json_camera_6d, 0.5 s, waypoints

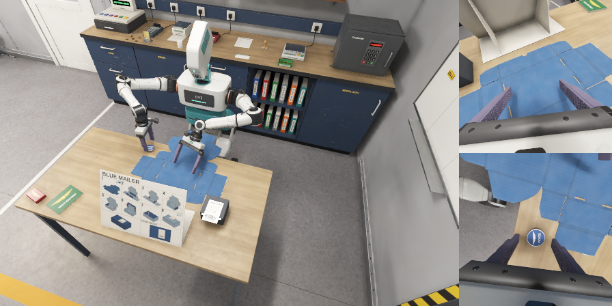R -500 -57 1508, -3 67 74, -17 73 -66, 86. L -262 77 1389, -40 90 18, -83 -44 35, 128. Base. Camera 1952, 3 -67 -75
{"right": {"position": [-0.500, -0.057, 1.508], "rotation": [0.984, 0.151, -0.092, -0.174, 0.730, -0.661], "gripper": 0.086}, "left": {"position": [-0.262, 0.077, 1.389], "rotation": [-0.394, 0.007, -0.919, -0.828, -0.438, 0.351], "gripper": 0.128}, "base": [0.000, 0.000, 0.000]}

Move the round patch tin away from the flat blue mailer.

{"right": {"position": [-0.502, -0.035, 1.533], "rotation": [0.984, 0.151, -0.093, -0.175, 0.729, -0.661], "gripper": 0.086}, "left": {"position": [-0.262, 0.077, 1.389], "rotation": [-0.394, 0.007, -0.919, -0.827, -0.438, 0.352], "gripper": 0.128}, "base": [0.000, 0.000, 0.000]}
